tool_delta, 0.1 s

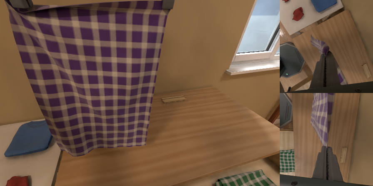R 64 -21 368, -6 97 25, -16 -26 95, 2. L -218 -21 292, -6 97 25, 9 -24 97, 2. Base. Head -6 32. Camera 1400, 0 53 85, 100 0 0

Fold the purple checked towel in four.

R499499501500500500498 L500499501500501500498 B500500500 E500501
